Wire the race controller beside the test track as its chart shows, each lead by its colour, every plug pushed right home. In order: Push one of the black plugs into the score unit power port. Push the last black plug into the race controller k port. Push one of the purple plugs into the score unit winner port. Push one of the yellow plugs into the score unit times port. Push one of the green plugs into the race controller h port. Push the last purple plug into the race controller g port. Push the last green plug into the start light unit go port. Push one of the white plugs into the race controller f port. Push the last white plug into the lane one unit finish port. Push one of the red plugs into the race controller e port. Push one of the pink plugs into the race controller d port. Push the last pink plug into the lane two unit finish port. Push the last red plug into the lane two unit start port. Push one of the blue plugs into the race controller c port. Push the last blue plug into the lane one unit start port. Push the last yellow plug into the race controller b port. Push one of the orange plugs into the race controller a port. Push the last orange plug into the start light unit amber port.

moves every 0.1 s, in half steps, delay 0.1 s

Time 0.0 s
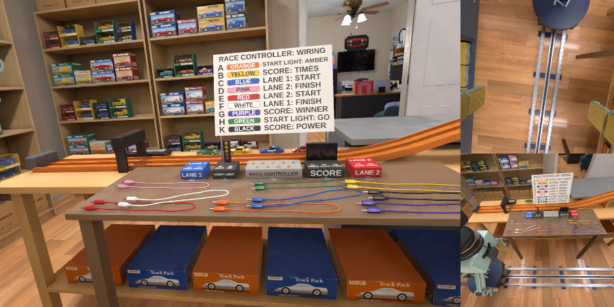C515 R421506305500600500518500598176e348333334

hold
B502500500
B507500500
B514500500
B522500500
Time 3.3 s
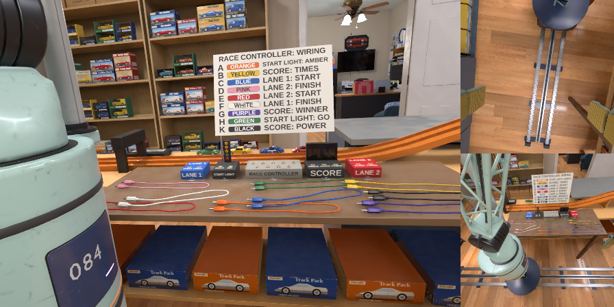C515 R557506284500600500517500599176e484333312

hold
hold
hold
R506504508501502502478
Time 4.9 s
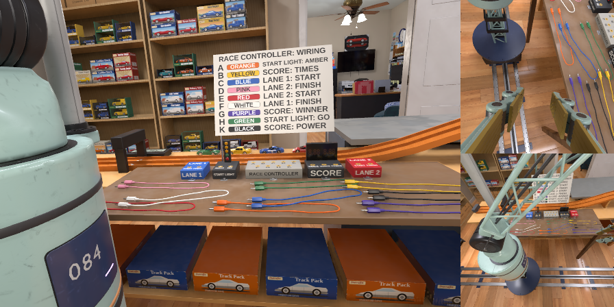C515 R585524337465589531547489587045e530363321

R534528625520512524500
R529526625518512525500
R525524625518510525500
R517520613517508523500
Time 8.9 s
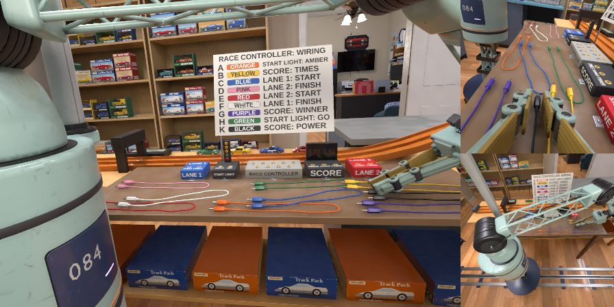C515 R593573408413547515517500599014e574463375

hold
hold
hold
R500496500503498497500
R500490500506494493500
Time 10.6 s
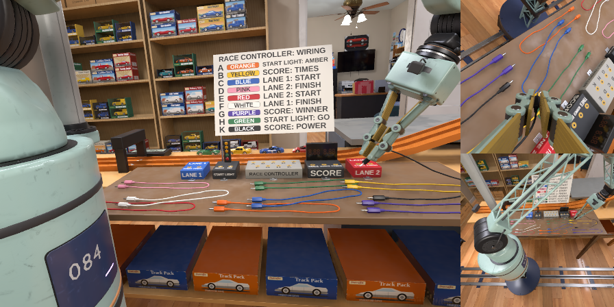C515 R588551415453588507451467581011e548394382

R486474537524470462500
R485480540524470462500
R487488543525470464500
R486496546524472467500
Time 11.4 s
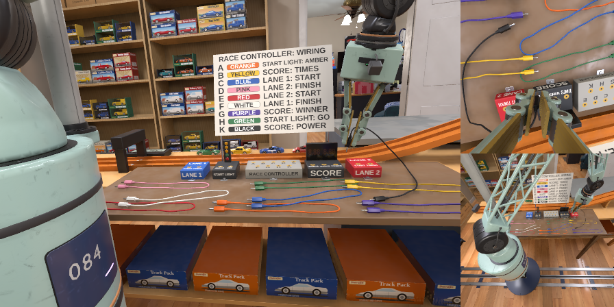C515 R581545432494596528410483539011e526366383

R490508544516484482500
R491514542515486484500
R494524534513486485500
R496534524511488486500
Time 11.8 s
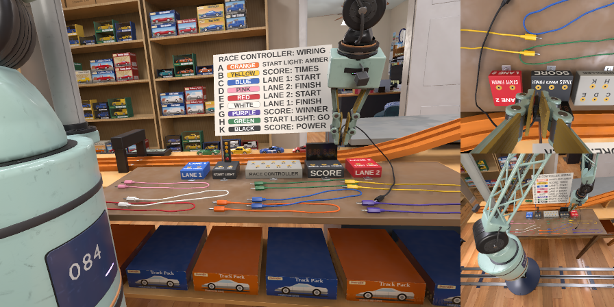C515 R579547441504592538404493527011e524365386

R499538512510490489500
R500534504509492491500
R501526502507494492500
R501516502
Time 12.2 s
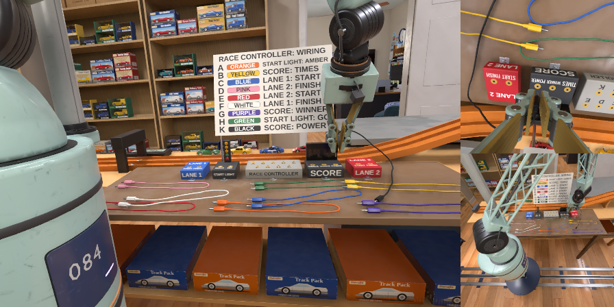C515 R578554444509589545402500519011e528371388

R502506499501498497500
hold
hold
hold
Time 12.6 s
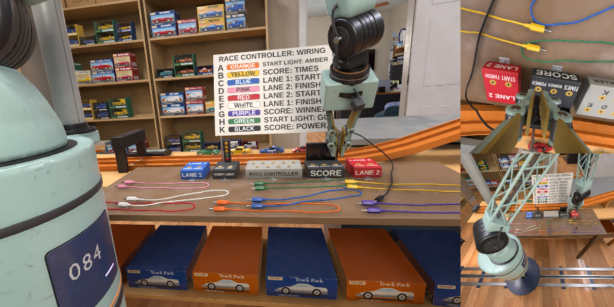C515 R578557444510588546401502517011e530372388

hold
R499506503501500497500
R498510501502500495500
R500512500501500493500
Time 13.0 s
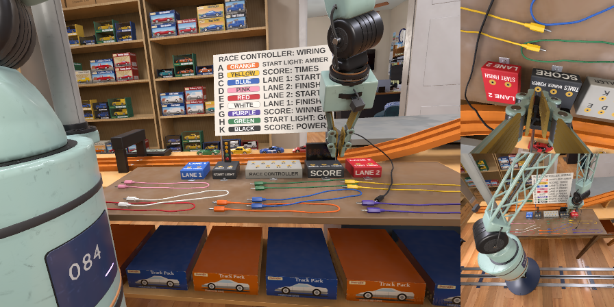C515 R578557445511588547401503517011e530373388

R499510498
R500512500499500498500
R500512500499500498500
R500510500
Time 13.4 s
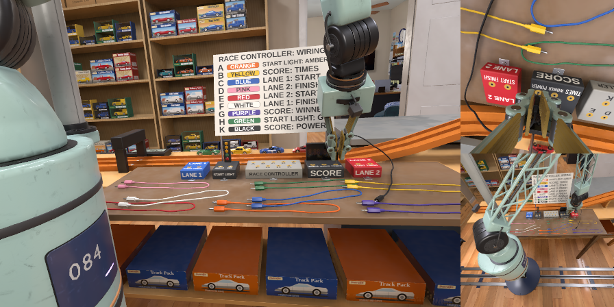C515 R578560445513587547402506517011e531374389

R500510500
R501512502
R501514502
R503516501
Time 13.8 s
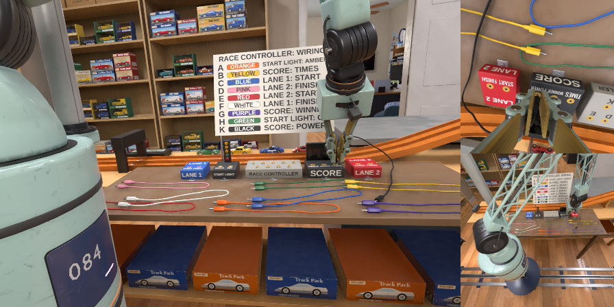C515 R578562445513587547402506516010e532376390

R502516499
R502520499
R501522502
R501524502
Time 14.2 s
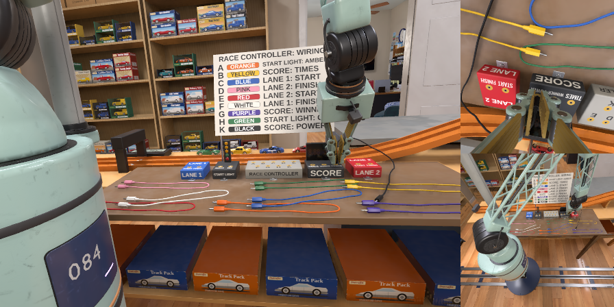C515 R578563445514586548402507516010e533377389

hold
hold
hold
R500508500
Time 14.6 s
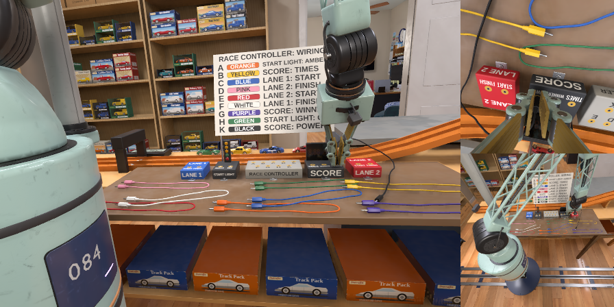C515 R578564445514586548402507517010e534378390

R500502500496500500510
R500500500
hold
hold
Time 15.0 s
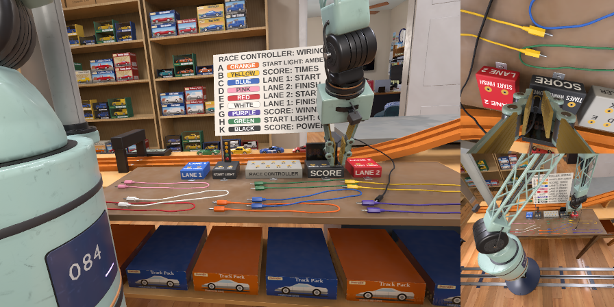C515 R578564445514587547402507517020e533378390

R500498500
R500494500498502501500
R499488498497502503500
R498478496495502504500
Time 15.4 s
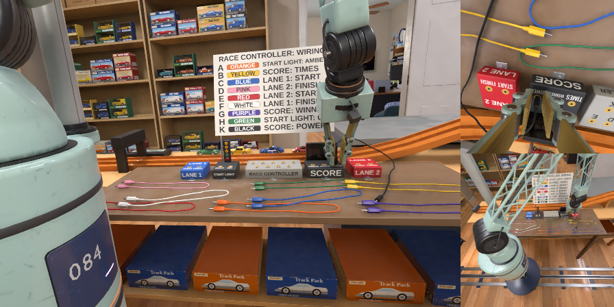C515 R578563445514588546402506517020e533377390

R499466494492502506500
R497452495489504505500
R498444490489504505500
R497440488489504505500
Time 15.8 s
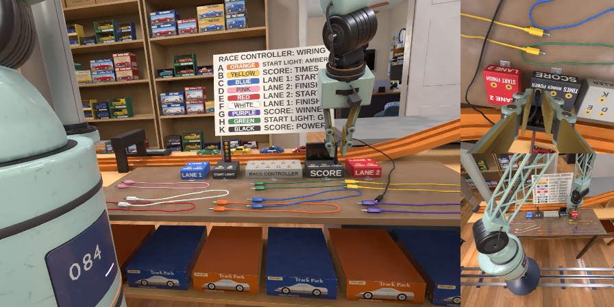C515 R577555443512591541402504519020e527371390

R500440485490504507500
R501444482492502506500
R504448476492502506500
R509456467488504508500
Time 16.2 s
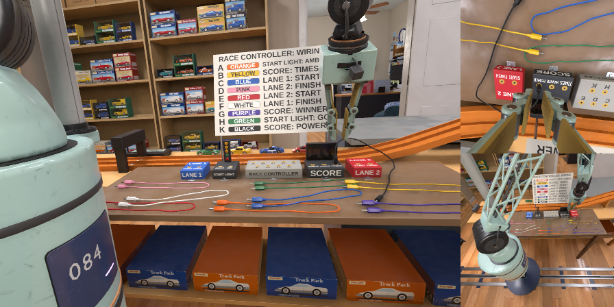C515 R578542440509593535402502521020e518361387

R513464461486506509500
R517476455484506512500
R518486452480508514500
R517496450476510515500
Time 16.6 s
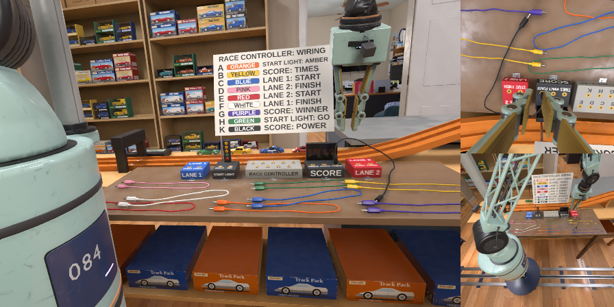C515 R581534431504597525403497525020e515356383

R515506451470512516500
R514512449463512519500
R515522451458514524500
R516528453456516525500
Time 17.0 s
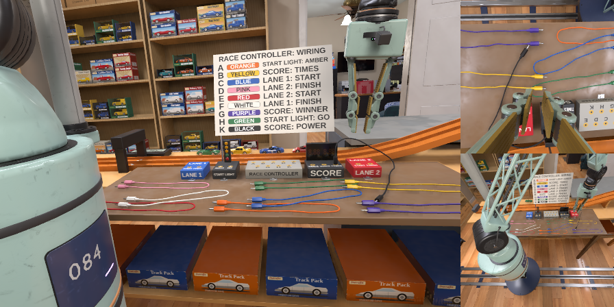C515 R584536420492600503407492535020e519361385

R515536456454518525500
R514540458453518526500
R514542463454516525500
R512544468458514524500
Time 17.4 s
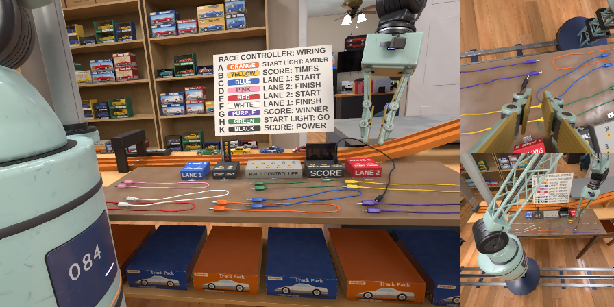C515 R588542411472593475415488551020e533379394

R508546474462512522500
R506548480464512521500
R505546482465512520500
R504546489467510520500
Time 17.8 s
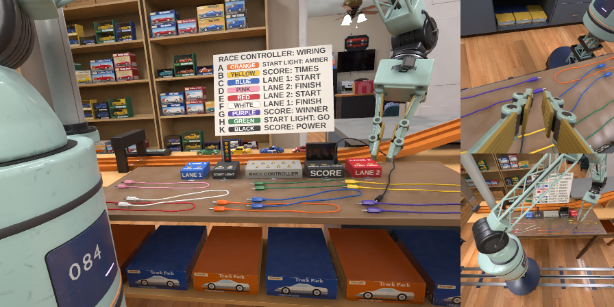C515 R591551405455578455422491562020e547405402

R504546494469510519500
R501546497471510518500
R499542498472510520500
R499538503473510519500
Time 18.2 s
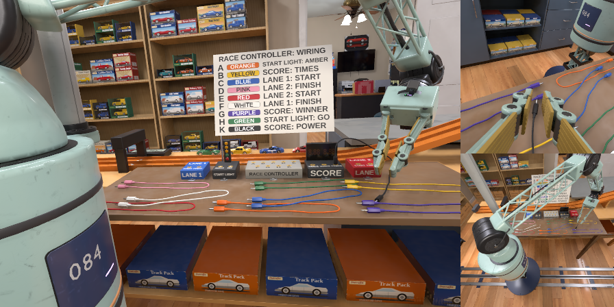C515 R592560403443560445429496570020e556433408

R498532505480508514500
R495520503487504510500
R495510503
hold
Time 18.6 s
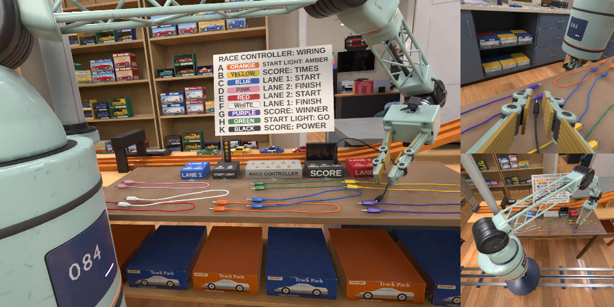C515 R592565404435548441432500574020e560456410

R498502501498500501500
R500502500
hold
hold
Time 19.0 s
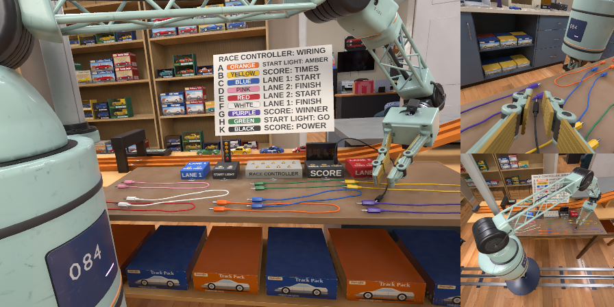C515 R592565404435547440432500574020e561458411

R497506499
R494512496
R493522494
R490526493500498500500
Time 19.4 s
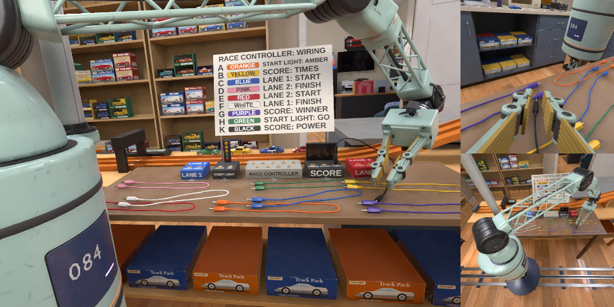C515 R591567403435547440432500574020e561458411

R490526493
R494522496
R499516498502500499500
R499510498502500499480
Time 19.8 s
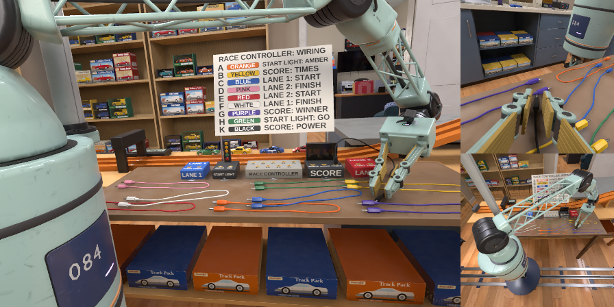C515 R590573402435547440432500573020e561461411

hold
R500502500
hold
hold
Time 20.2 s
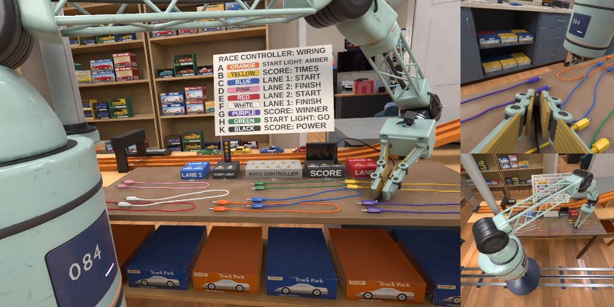C515 R590573402436547440432500573011e561461411

hold
hold
R500496500501502497500
R497488499502504490500
R496472500506510480500
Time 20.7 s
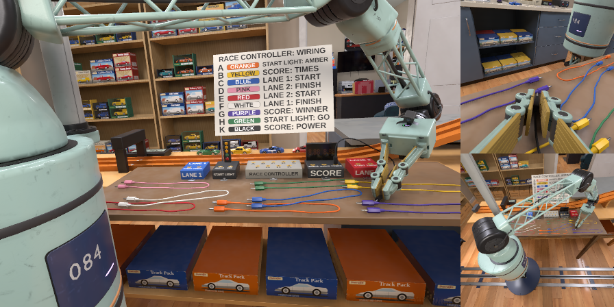C515 R590573402436548440432501574011e561460411

R496458500509514472500
R495452503514516467500
R490450507513516466500
R486448509513516466500
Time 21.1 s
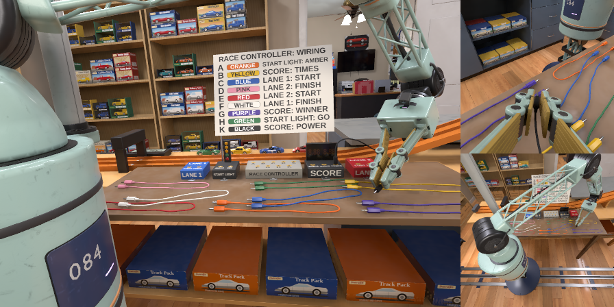C515 R588565402442564449440509580011e558437407

R484448512511516466500
R482448517513516466500
R479450521513516466500
R476450524512518464500
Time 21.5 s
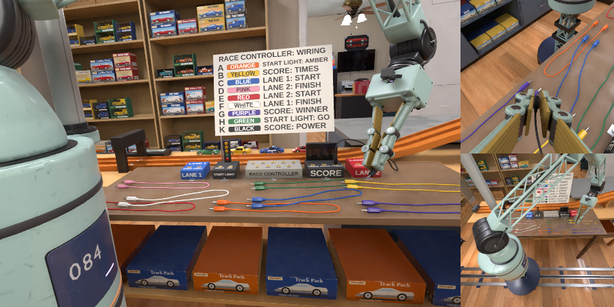C515 R584554405456581461453516587011e548406402

R472450526512518464500
R468452530511518462500
R464456536513520461500
R458462543514520458500
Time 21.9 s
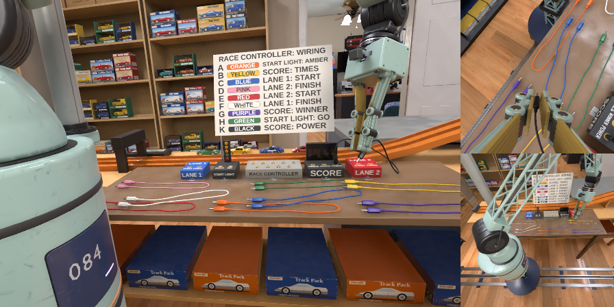C515 R578544411477593473471520594011e531379398

R456468547513520457500
R453476550512518459500
R452484553513516466500
R453490555511514471500
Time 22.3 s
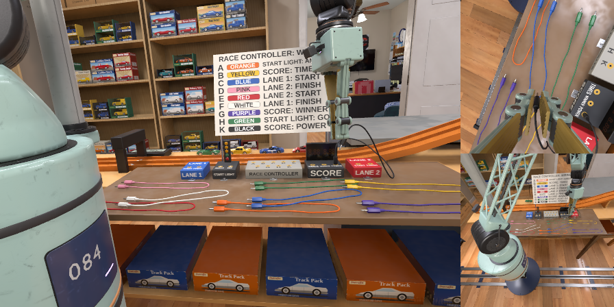C515 R568538421505599484491517598011e510359398

R454494554509512476500
R455498556506510480500
R453500557506510484500
R452500557507508486500
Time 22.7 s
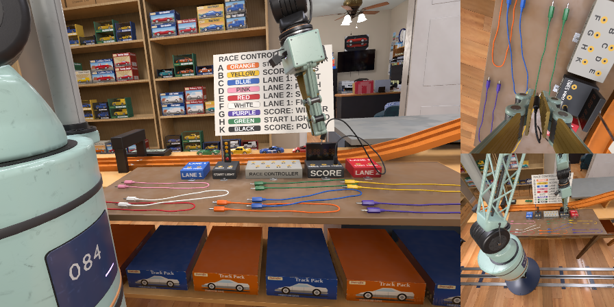C515 R557537433522597488502512599011e496352404

R453500557507508486500
R456502558506508484500
R454504558506508484500
R456508558506508484500
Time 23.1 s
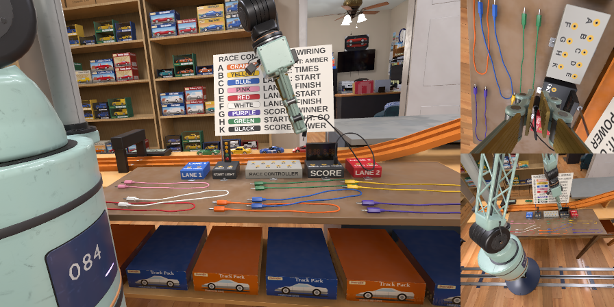C515 R547537446533594491509507599011e486352413

R462520551506508484500
R470532540505506487500
R481538526504504489500
R490534511505504491500
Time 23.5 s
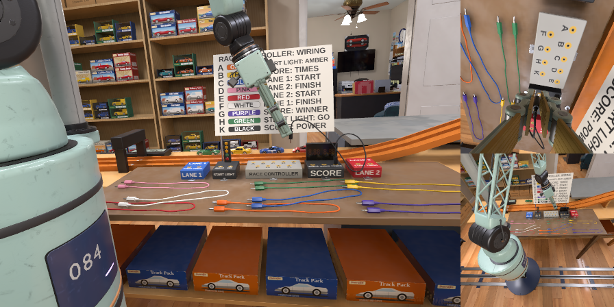C515 R539542455543590491515503599011e478355425

R497524503504504494500
R500514500503502497500
hold
hold
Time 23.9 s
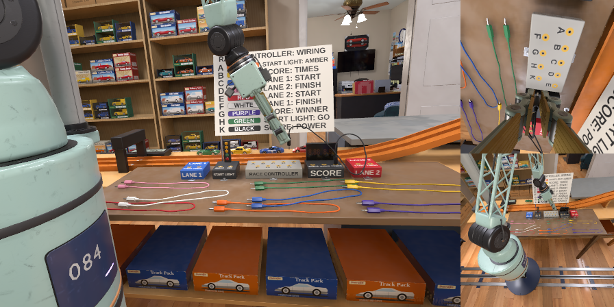C515 R538547456546588493517500599011e479360432

hold
hold
R500512500
R500526500499500498500
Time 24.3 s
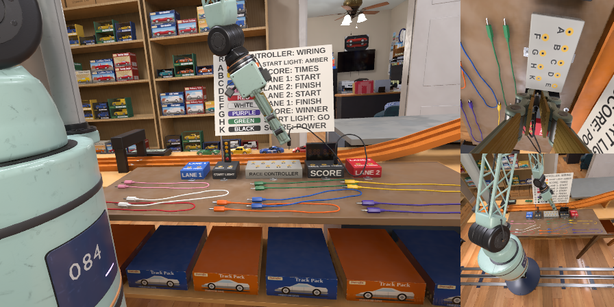C515 R538547456546588493517500599011e479360432

R500540500498500496500
R500548500497500497500
R500546500
R500538500499500498500
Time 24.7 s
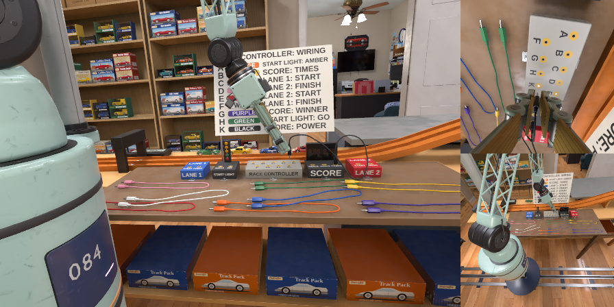C515 R538556456547588491517501599011e481367438

R500522500
R498514501
R500512500
R500514500
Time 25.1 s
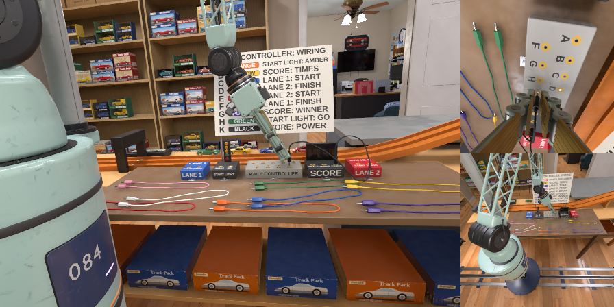C515 R538561457548587491517501599011e483372442

R502516499
R499516498
R502520499
R502524499
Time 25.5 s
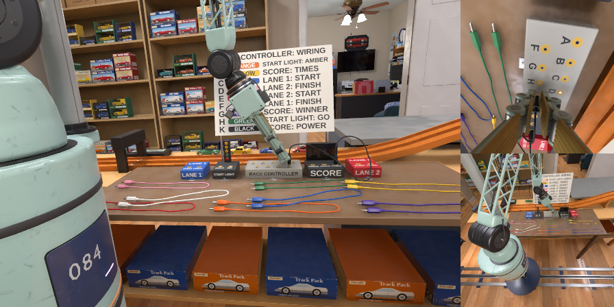C515 R538563457549587491517500599011e484374443

R502526499
R502522499
hold
hold
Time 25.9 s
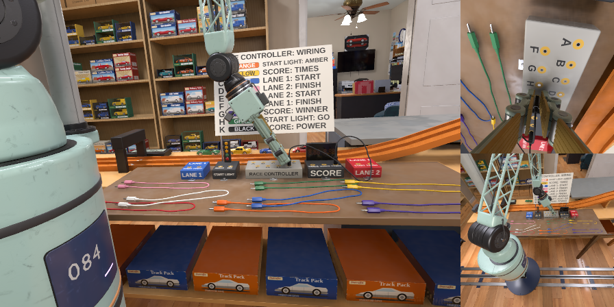C515 R538564457550586491517501599011e484376445

R501510497
R501502497501500506510
R501500497501500506509
hold
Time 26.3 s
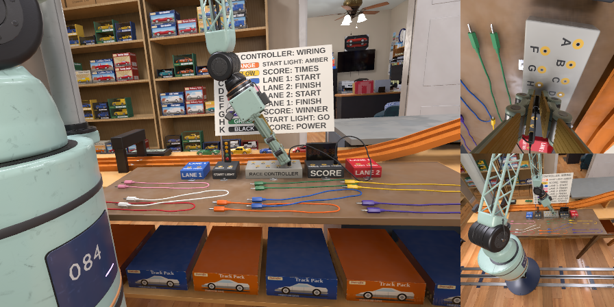C515 R538564457549587491517501599011e484375444

hold
hold
R498494501498498501500
R498484501
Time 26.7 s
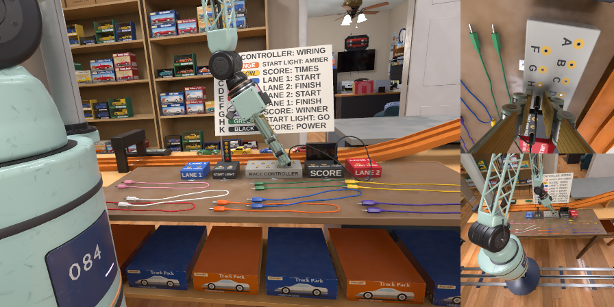C515 R538564456548587491517501599020e485374443

R495468503495496504500
R492450502492492506500
R491432500491490509500
R492422493492492510500
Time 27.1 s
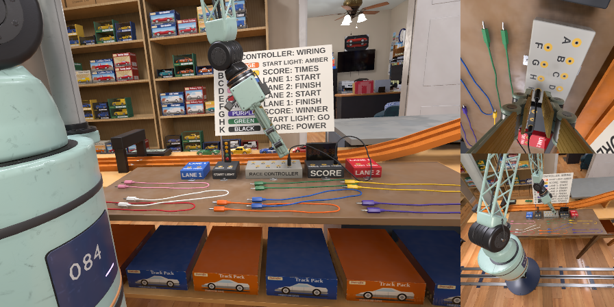C515 R537555457546588490512506599020e482369439

R502420481492494510500
R514428469492496512500
R528444452494500516500
R544462438495502518500
